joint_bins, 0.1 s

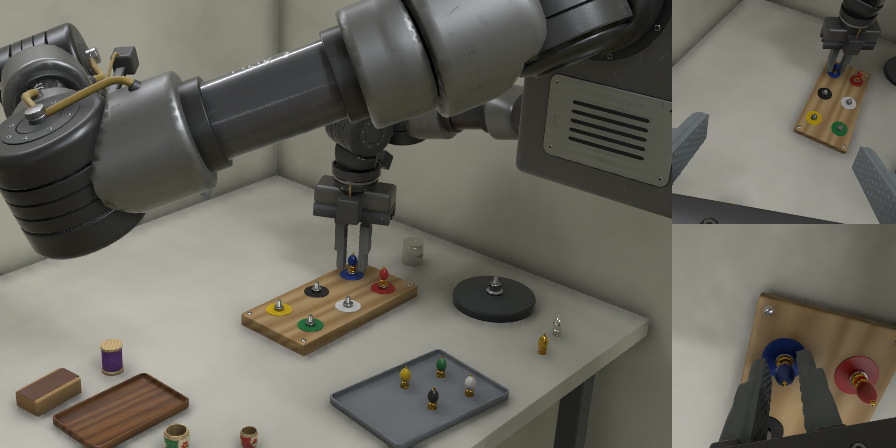R joints 39 1 -13 48 -64 -80 -43, 581 -151 41, 0 0 -100, -90 -44 0, 21. L joints 57 49 -60 94 -50 8 -133, 590 198 278, 28 -74 -61, -96 -27 -11, 110. Torso joints 880. Base. Camera -351 988 771, 59 -69 -42, -75 -66 3

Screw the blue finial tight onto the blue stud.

129 128 127 127 129 129 127 48 128 128 128 128 128 128 128 255 128 128 128 128
